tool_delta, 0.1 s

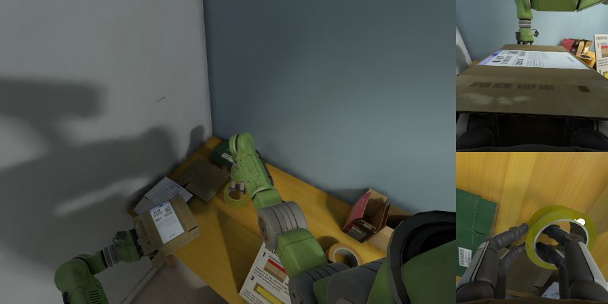R 48 757 511, 0 100 1, -23 1 -97, 11, tips 19 -12 145, 18 15 146, -18 13 146, -18 -13 146. L -212 684 287, 82 17 55, 56 0 -83, 106, tips 18 62 149, 18 -59 152, -18 -60 152, -18 62 151. Base. Camera 831, 0 73 69, 100 0 0

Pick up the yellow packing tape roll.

R484537463499501528489t499530482i500457471m500458471r500541472 L500499500500500500521t501530486i500448468m500449469r500549469 B500500500
